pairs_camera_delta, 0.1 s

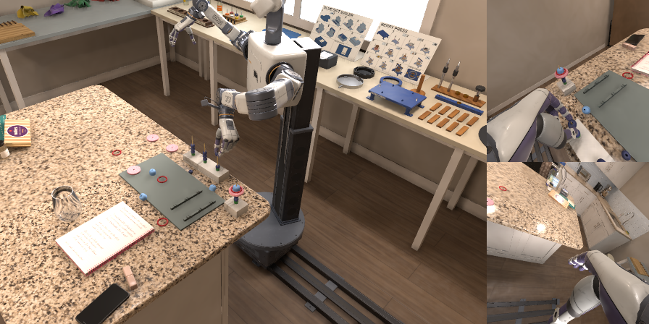R -321 -635 2102, -3 79 62, -95 18 -27, 96, tips 15 -12 123, 21 106 124, 4 106 125, -13 107 122, -28 104 102. L -99 -38 1568, -36 82 45, -49 -57 66, 5, tips 15 -31 124, 16 -58 126, 7 -44 66, -9 -41 60, -21 -41 54. Base. Camera 1072, 3 -79 -62

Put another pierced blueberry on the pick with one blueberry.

R: position x=+0 y=+0 z=+0 | L: position x=-1 y=+26 z=+20 rotation rx=+0.1 ry=+0.0 rz=+0.0 grip=-5 thumb thumb_x=+0 thumb_y=-7 thumb_z=-2 index index_x=+1 index_y=+6 index_z=-2 middle middle_x=+0 middle_y=+0 middle_z=+0 ring ring_x=+0 ring_y=+0 ring_z=+0 little little_x=+1 little_y=+1 little_z=+1 | base forward=+0 left=+0 turn_left=+0.0
